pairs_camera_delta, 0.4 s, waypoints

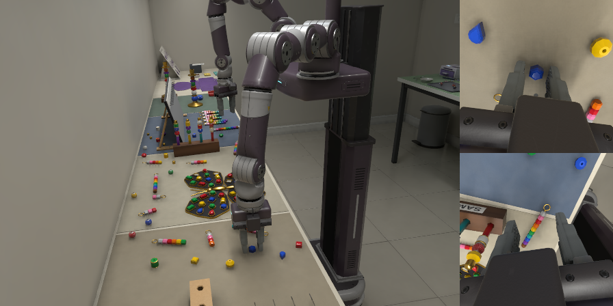R -13 -189 1576, 7 92 40, 83 -27 48, 50. L 58 241 905, 6 92 40, -99 10 -8, 30. Base. Camera 599, -6 -92 -40

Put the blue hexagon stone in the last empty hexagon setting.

R: position x=+0 y=+0 z=+0 | L: position x=+0 y=+0 z=+0 grip=-30 | base forward=+0 left=+0 turn_left=+0.0
